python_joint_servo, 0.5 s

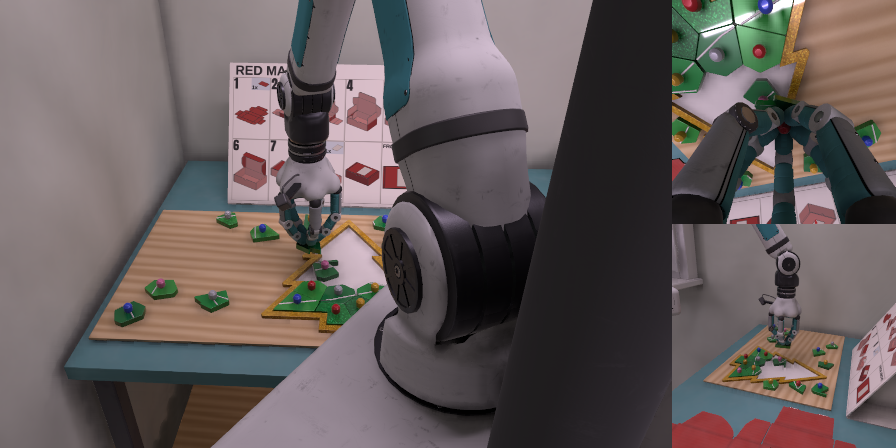R joints 34 29 117 0 34 2, 448 -256 870, 1 0 -100, 80 -60 0, 9, tips 0 -12 147, 12 -4 147, 8 10 147, -8 10 148, -12 -4 146. Torso joints 678. Base. Camera -73 354 1412, 51 -67 -55, -80 -61 0
arm.servo_j([0.587, 0.505, 2.044, 0.009, 0.587, 0.043])
arm.gripper.move(0.009)
arm.move_thumb(0.000, -0.012, 0.147)
arm.move_index(0.012, -0.004, 0.147)
arm.move_middle(0.008, 0.010, 0.147)
arm.move_ring(-0.008, 0.010, 0.148)
arm.move_little(-0.012, -0.004, 0.146)
torso.move(0.678)
base.move(0.000, 0.000, 0.000)

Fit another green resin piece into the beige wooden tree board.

arm.servo_j([0.825, 0.456, 2.189, 0.002, 0.494, -0.490])
arm.gripper.move(0.000)
arm.move_thumb(0.000, -0.007, 0.144)
arm.move_index(0.006, -0.002, 0.144)
arm.move_middle(0.004, 0.005, 0.144)
arm.move_ring(-0.003, 0.004, 0.144)
arm.move_little(-0.008, -0.003, 0.144)
